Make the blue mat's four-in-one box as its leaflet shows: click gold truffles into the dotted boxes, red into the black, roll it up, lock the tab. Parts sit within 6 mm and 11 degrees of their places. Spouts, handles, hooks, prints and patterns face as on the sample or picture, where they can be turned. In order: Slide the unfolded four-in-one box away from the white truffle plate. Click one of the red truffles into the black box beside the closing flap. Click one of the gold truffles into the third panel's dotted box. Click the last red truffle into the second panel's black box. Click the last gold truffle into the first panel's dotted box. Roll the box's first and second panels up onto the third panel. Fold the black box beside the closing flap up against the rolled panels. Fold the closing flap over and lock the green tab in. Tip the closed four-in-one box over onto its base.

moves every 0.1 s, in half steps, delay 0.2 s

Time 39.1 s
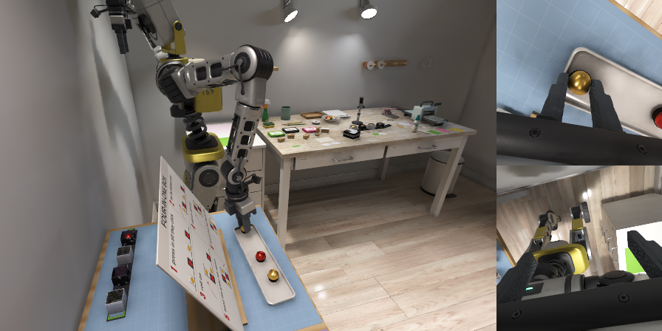C526 R375516550500600500472500596110e378486618 L500641424513599509555500417027e506517428

L500484500
L500464497e478460489
L500436483503500495500e449432471
L498416464510500490500e437420472
L495416442517500483500e440436477
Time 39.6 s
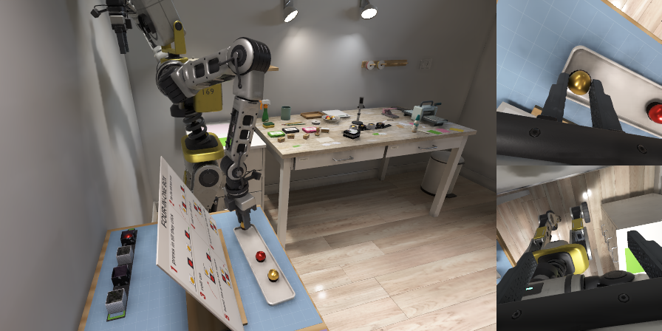C526 R376516550500600500471500596110e378486618 L500636423514599509555500417027e504513427

L491424423522500479500e458466483
L491428410526500477500e472492480
L489424406526498474500e474504474
L475416411520498480500
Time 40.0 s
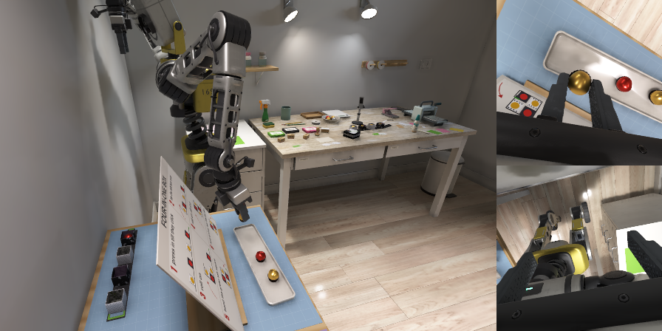C526 R375517550500600500472500596110e378486618 L498619409526594522556504417027e492500422

L461408423512500487500
L443404445498500499500
L427404465484500508500e514462542
L417406485473500517500e527454566
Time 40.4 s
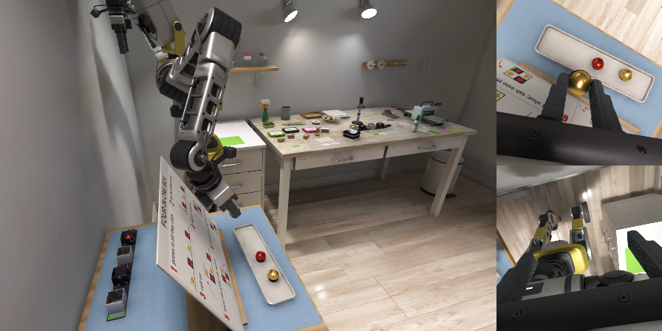C526 R375516550500600500472500596110e378486618 L492600392538587533556506418027e487499418

L412410496467502523500e527454576
L417420502469502522500e535478572
L427432502474500519500e567532555
L436440501477500518500e580570535
